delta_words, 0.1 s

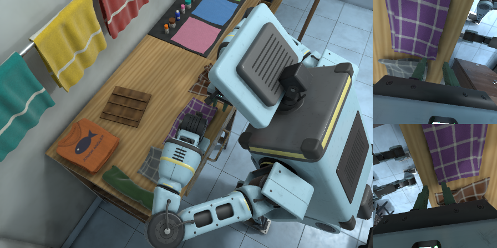R 119 956 603, -3 100 2, -86 -3 51, 32. L 3 959 405, -3 100 2, 88 4 -47, 40. Base. Camera 1811, -1 88 48, 100 2 0

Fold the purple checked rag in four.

R right 1 up 24 away 10 tipnear 1 tipright 1 L left 2 up 18 away 8 tipnear 1 ccw 6 tipright 2 open 2
